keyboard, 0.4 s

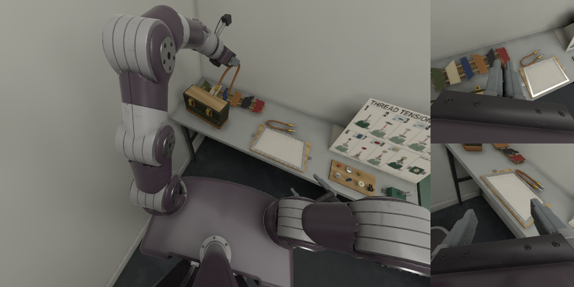R 365 648 153, -27 42 87, 80 -41 44, 94. L 80 413 594, 62 66 42, 57 -1 -82, 8. Base. Camera 802, 0 88 47, 100 0 0

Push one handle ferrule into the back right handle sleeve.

R> a1 L> a1 x8 B -42 73 -1.4
